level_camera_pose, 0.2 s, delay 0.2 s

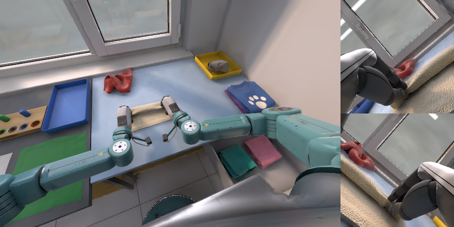R -33 466 379, -31 74 59, -29 -67 68, 0, tips 15 36 124, 21 51 126, 4 52 126. L -189 465 332, -15 74 65, 21 67 -71, 0, tips 14 -36 125, 21 -49 125, 4 -50 125. Base. Head -20 54. Camera 1203, 0 81 58, 100 0 0
R492616345469574559471433568000t500500500i500500500m500500500 L453616333485574565521567429000t500500500i500500500m500500500 B500500500 E500500

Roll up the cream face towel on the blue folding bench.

R493617343477588542465453581027t500490500i501517500m500515499 L453616331491588547526548416026t501509499i501481501m500483500
